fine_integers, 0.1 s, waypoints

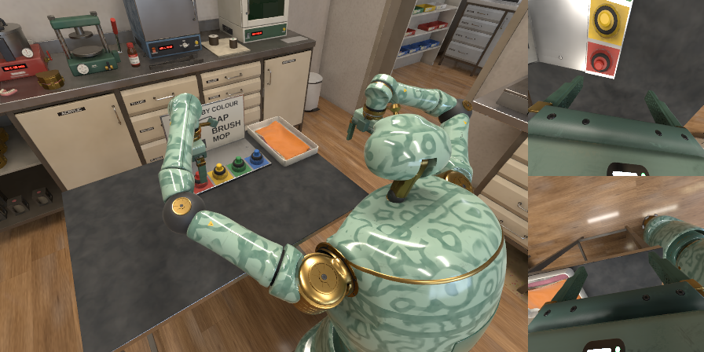R 442 -254 129, 0 0 -100, -100 0 0, 110. L 645 296 125, 1 1 -100, -100 1 -1, 110. Base. Camera 0 473 691, 60 -41 -68, -55 -83 2
44233,-25398,12926,-22169,22236,-16,10968,64457,29624,12536,-22041,22174,64,11000,0,0,0

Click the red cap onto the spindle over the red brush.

44212,-25422,12902,-22163,22222,-93,10968,58312,31873,12736,-22182,22260,93,11000,5,-1,1
